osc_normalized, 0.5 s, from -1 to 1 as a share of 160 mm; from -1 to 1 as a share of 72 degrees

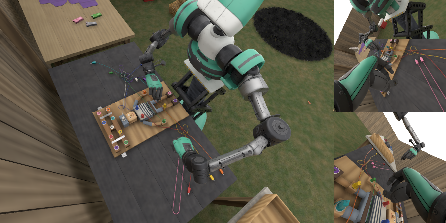R 375 8 140, 29 39 -88, -2 92 40, 9, tips 21 30 125, 21 63 126, 5 45 117, -9 33 67, -20 34 60. L 461 336 221, 17 -11 -98, 52 86 0, 9, tips 21 -30 124, 21 -63 125, 5 -44 116, -9 -33 67, -20 -34 60. Base. Camera 671 409 928, -34 -33 -88, -83 55 12

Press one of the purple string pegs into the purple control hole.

[-0.025, -0.732, -0.127, 0.121, 0.396, -0.356, 0.81, 0.000, 0.000, 0.000, 0.000, 0.000, 0.000, 0.000, 0.000, 0.000, 0.000, 0.000, 0.000, 0.000, 0.000, 0.000, 0.000, 0.000, 0.000, 0.000, 0.000, 0.000, 0.81, 0.000, 0.000, 0.000, 0.000, 0.000, 0.000, 0.000, 0.000, 0.000, 0.000, 0.000, 0.000, 0.000, 0.000, 0.000, 0.000, 0.000, 0.000]
